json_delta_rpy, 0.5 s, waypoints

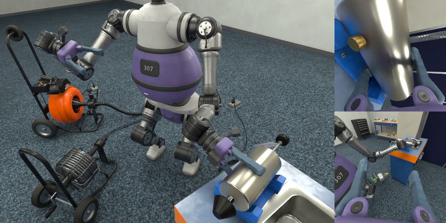R 459 -45 275, -15 95 -27, 96 7 -28, 100. L 550 588 76, 28 91 -30, 9 29 95, 92. Camera 955 587 575, -68 -43 -59, -50 87 -5

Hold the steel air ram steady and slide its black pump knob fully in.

{"right": {"position": {"x": -1.8, "y": -2.4, "z": 1.1}, "rotation": {"roll": 0.2, "pitch": -0.1, "yaw": 0.0}}, "left": {"position": {"x": -12.1, "y": -42.5, "z": 73.1}, "rotation": {"roll": 33.8, "pitch": -9.5, "yaw": -3.1}, "grip": 0.81}}
